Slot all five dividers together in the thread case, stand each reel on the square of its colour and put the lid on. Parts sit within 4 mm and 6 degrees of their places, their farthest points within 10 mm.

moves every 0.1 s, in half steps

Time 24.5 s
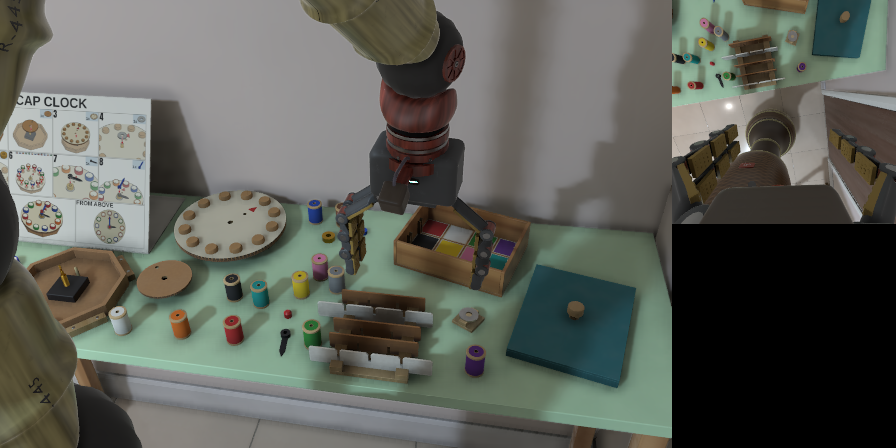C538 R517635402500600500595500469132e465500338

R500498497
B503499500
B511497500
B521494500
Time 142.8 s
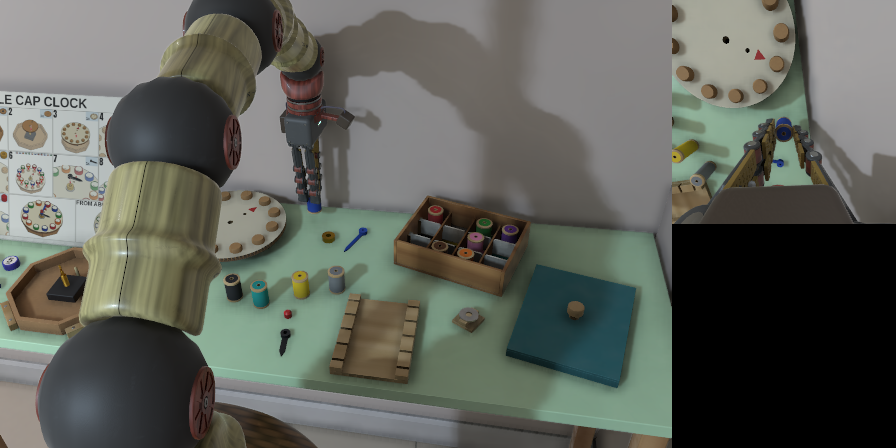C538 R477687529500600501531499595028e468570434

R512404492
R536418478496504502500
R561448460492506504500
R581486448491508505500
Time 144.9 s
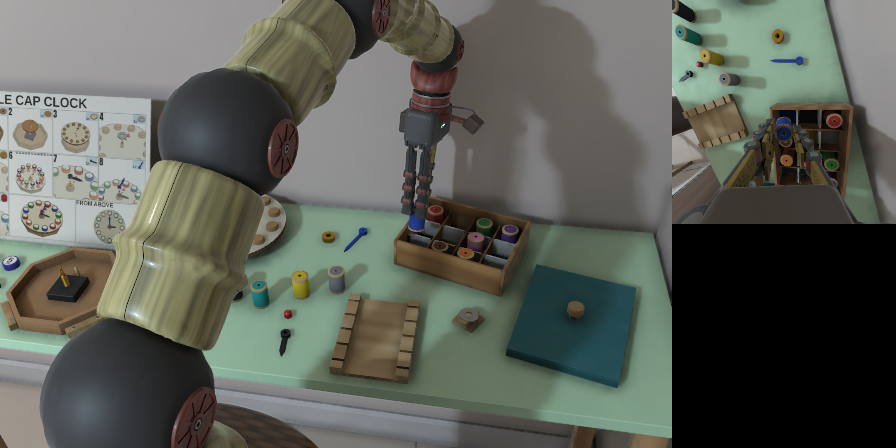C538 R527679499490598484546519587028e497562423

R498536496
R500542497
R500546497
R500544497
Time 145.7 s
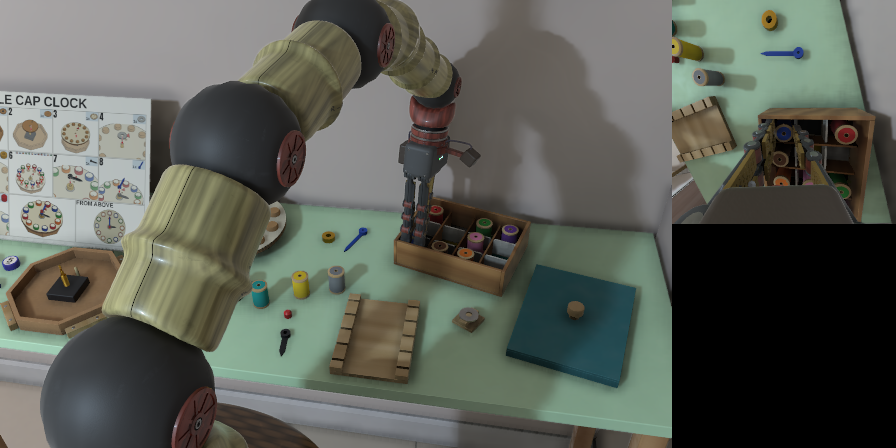C538 R527695499490598483546519587028e499572426

R500496497
hold
hold
hold
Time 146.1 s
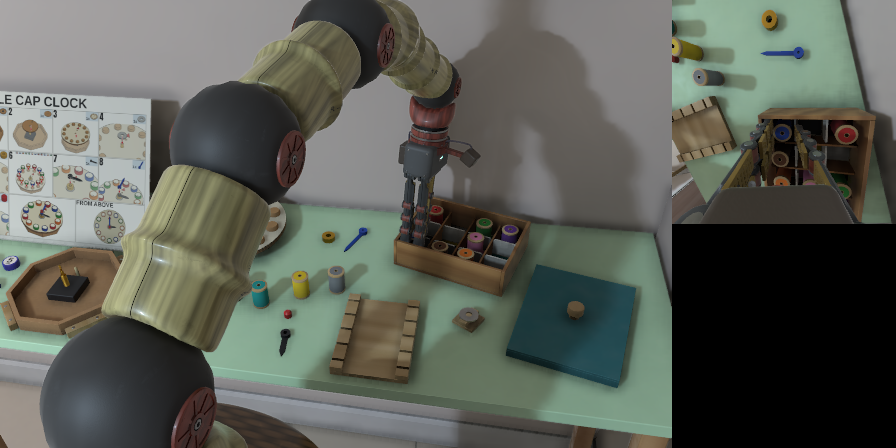C538 R527694499490598483546519587034e499572426

hold
R500488497
R500478497
R500470497
R498466496500500500509
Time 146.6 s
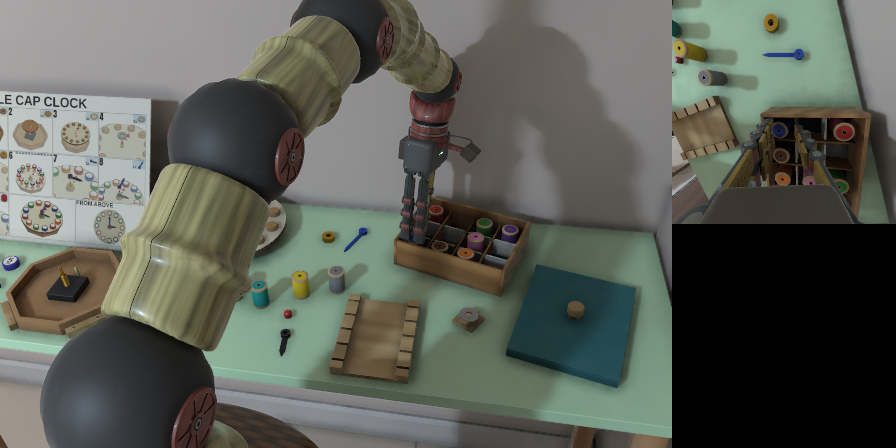C538 R527691499490598484546519587034e498570426

R485460493
R466458488503500500500
R437470479504500498500
R412482472505500497500
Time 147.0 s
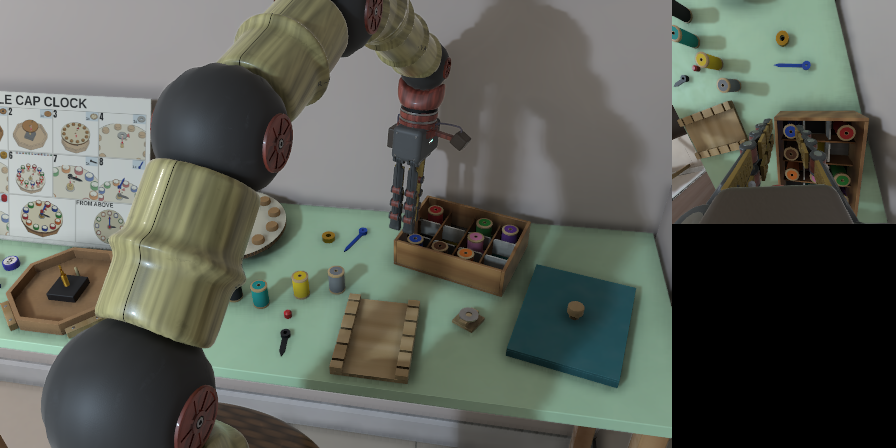C538 R522685497491598485546518587035e494559423

R396496469505500497500
R396500469505500497500
R397502468505500497500
R397502468505500497500
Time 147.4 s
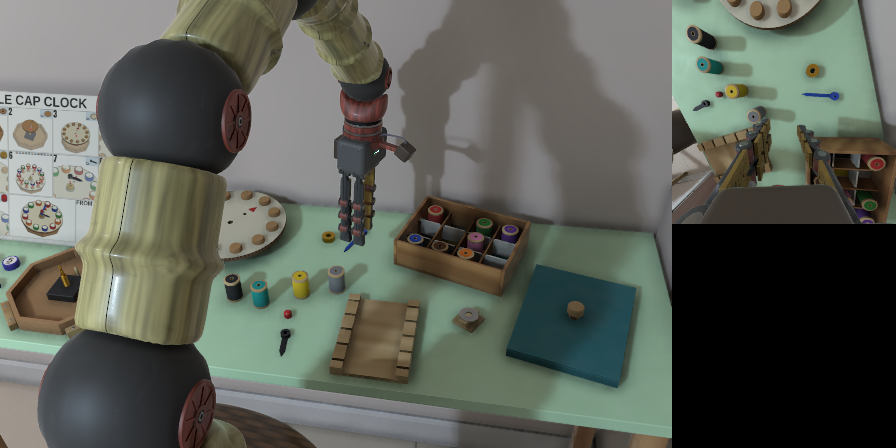C538 R497685490494599490546512588043e481548418

R397502468504500498500
R397502468504500498500
R399502469506500499500
R397502468506500499500
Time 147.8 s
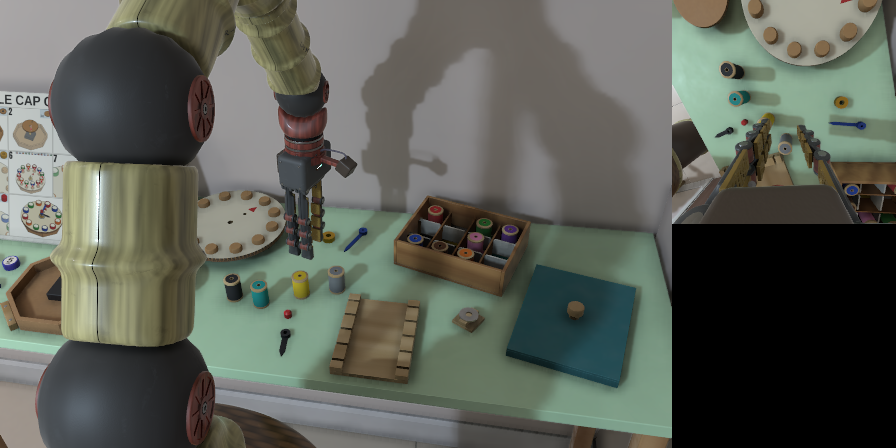C538 R475686484497600494547507588043e468541414

R399502466505500497500
R400502467505500497500
R405502471506500499500
R415500474506500499500
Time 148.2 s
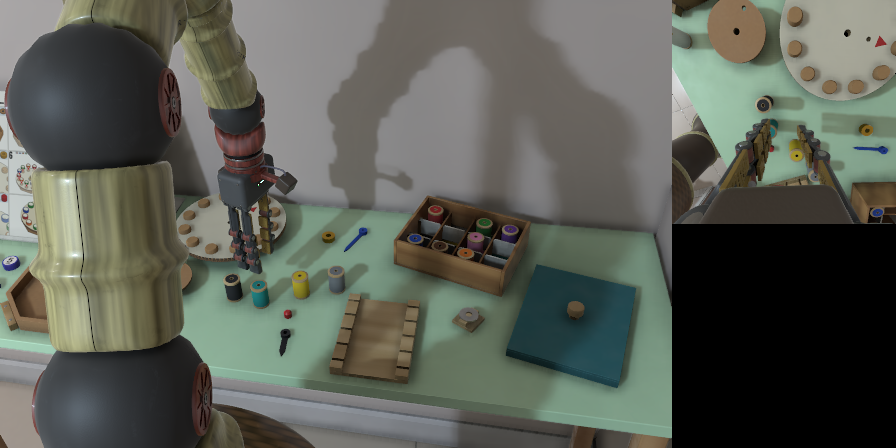C538 R453687477500600498547502588043e455537410

R437500479
R459498484
R480500489500500500500
hold
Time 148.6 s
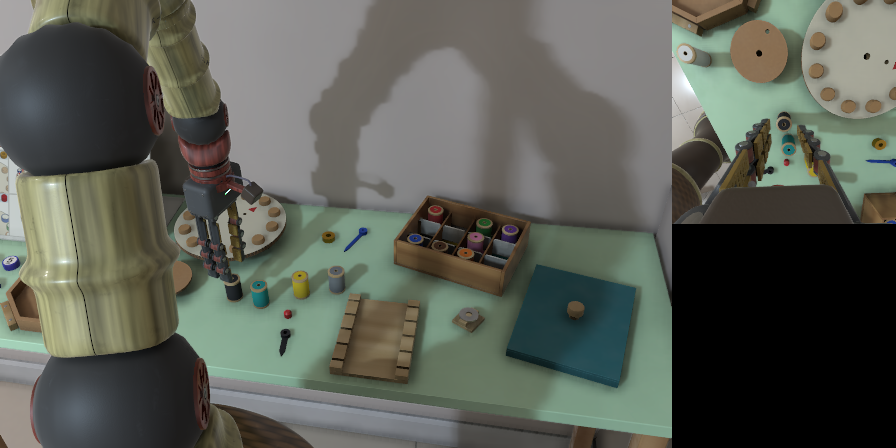C538 R443688474500600500547500588043e449536408

R501496498
hold
hold
hold
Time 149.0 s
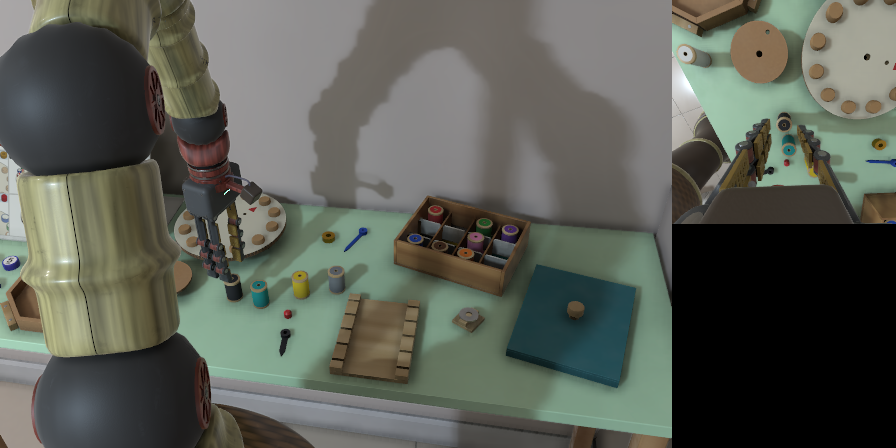C538 R442688474500600500547500588043e449536408

R500510497
R498524499
R500534497
R501534498502500501460
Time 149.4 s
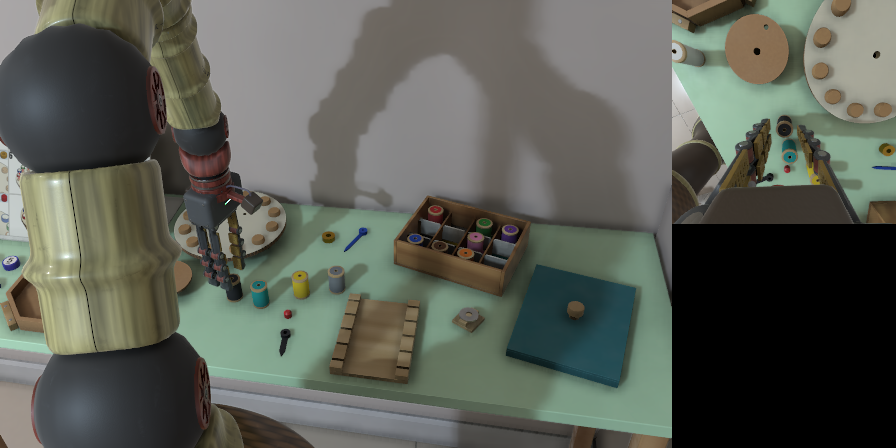C538 R442694474500600500547500588043e449539411

R501524498502500501460
R500510497500500500460
R501500498
hold
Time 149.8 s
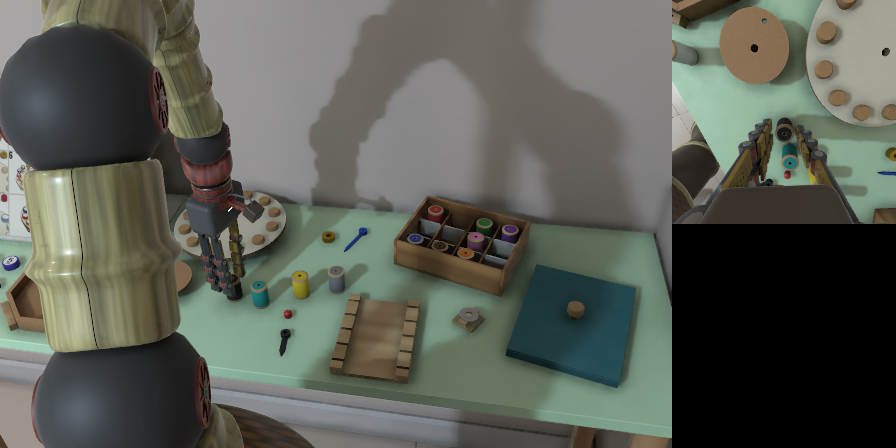C538 R442697474500600500547500588033e449542413

R501496498502500501463
hold
hold
hold
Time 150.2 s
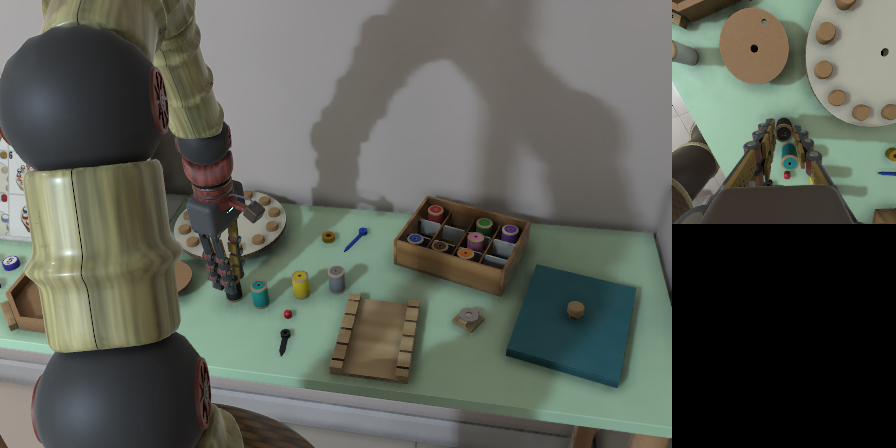C538 R442697474500600500547500588028e449542413

hold
hold
hold
R503482497
R503468497
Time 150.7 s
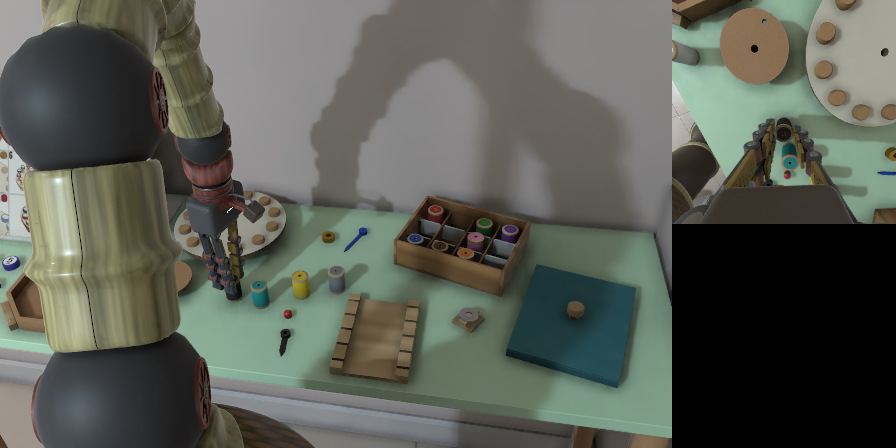C538 R442696474500600500547500588028e449541412

R500452497
R503442497
R513424503
R531418510
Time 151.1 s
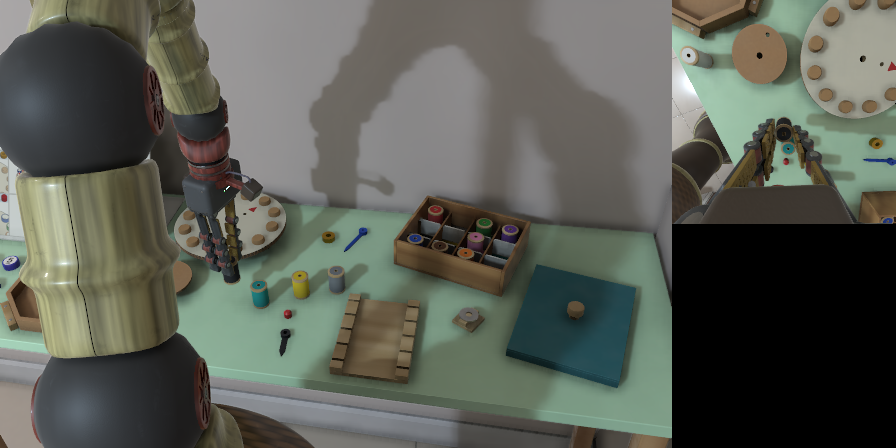C538 R443684475500600501547499588028e450533406

R559436520498498499500
R584464527
R596490532500496500500
R599502534500496500500
